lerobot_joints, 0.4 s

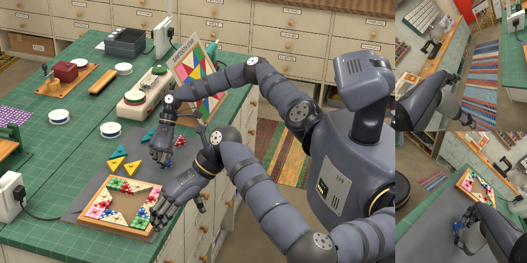R joints 51 94 -76 76 140 -59 -90, 387 -577 878, 0 0 -100, 63 78 0, 3, tips 18 33 105, 18 58 107, 6 44 73, -10 41 66, -21 39 59. L joints 105 17 -78 97 70 -98 76, 536 -7 1171, 0 0 -100, -100 0 0, 96, tips 15 12 123, 21 -106 124, 4 -106 125, -13 -107 122, -28 -104 102. Torso joints 693. Camera 851 926 2064, -30 -78 -56, -94 35 1
{"right_j1.pos": 50.7, "right_j2.pos": 93.6, "right_j3.pos": -76.4, "right_j4.pos": 76.0, "right_j5.pos": 140.2, "right_j6.pos": -59.4, "right_j7.pos": -90.0, "right_grip.pos": 3, "right_thumb_x.pos": 17.8, "right_thumb_y.pos": 32.7, "right_thumb_z.pos": 105.4, "right_index_x.pos": 18.5, "right_index_y.pos": 58.0, "right_index_z.pos": 107.0, "right_middle_x.pos": 6.3, "right_middle_y.pos": 43.6, "right_middle_z.pos": 72.9, "right_ring_x.pos": -9.5, "right_ring_y.pos": 40.6, "right_ring_z.pos": 65.5, "right_little_x.pos": -21.3, "right_little_y.pos": 39.4, "right_little_z.pos": 58.8, "left_j1.pos": 105.5, "left_j2.pos": 17.0, "left_j3.pos": -77.8, "left_j4.pos": 96.6, "left_j5.pos": 70.1, "left_j6.pos": -97.5, "left_j7.pos": 76.1, "left_grip.pos": 100, "left_thumb_x.pos": 15.1, "left_thumb_y.pos": 12.0, "left_thumb_z.pos": 123.1, "left_index_x.pos": 21.1, "left_index_y.pos": -105.7, "left_index_z.pos": 124.2, "left_middle_x.pos": 4.0, "left_middle_y.pos": -106.2, "left_middle_z.pos": 125.3, "left_ring_x.pos": -12.5, "left_ring_y.pos": -106.9, "left_ring_z.pos": 121.6, "left_little_x.pos": -28.1, "left_little_y.pos": -104.4, "left_little_z.pos": 102.2, "t1.pos": 693.2}

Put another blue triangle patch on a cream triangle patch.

{"right_j1.pos": 51.2, "right_j2.pos": 94.3, "right_j3.pos": -75.5, "right_j4.pos": 76.6, "right_j5.pos": 139.5, "right_j6.pos": -60.3, "right_j7.pos": -88.9, "right_grip.pos": 0, "right_thumb_x.pos": 18.7, "right_thumb_y.pos": 40.6, "right_thumb_z.pos": 102.0, "right_index_x.pos": 20.5, "right_index_y.pos": 48.9, "right_index_z.pos": 102.9, "right_middle_x.pos": 6.3, "right_middle_y.pos": 43.7, "right_middle_z.pos": 68.7, "right_ring_x.pos": -10.0, "right_ring_y.pos": 40.5, "right_ring_z.pos": 61.4, "right_little_x.pos": -21.0, "right_little_y.pos": 39.5, "right_little_z.pos": 54.7, "left_j1.pos": 105.5, "left_j2.pos": 17.0, "left_j3.pos": -77.8, "left_j4.pos": 96.7, "left_j5.pos": 70.1, "left_j6.pos": -97.6, "left_j7.pos": 76.1, "left_grip.pos": 100, "left_thumb_x.pos": 15.1, "left_thumb_y.pos": 12.0, "left_thumb_z.pos": 123.1, "left_index_x.pos": 21.1, "left_index_y.pos": -105.7, "left_index_z.pos": 124.2, "left_middle_x.pos": 4.0, "left_middle_y.pos": -106.2, "left_middle_z.pos": 125.3, "left_ring_x.pos": -12.5, "left_ring_y.pos": -106.9, "left_ring_z.pos": 121.6, "left_little_x.pos": -28.1, "left_little_y.pos": -104.4, "left_little_z.pos": 102.2, "t1.pos": 693.2}
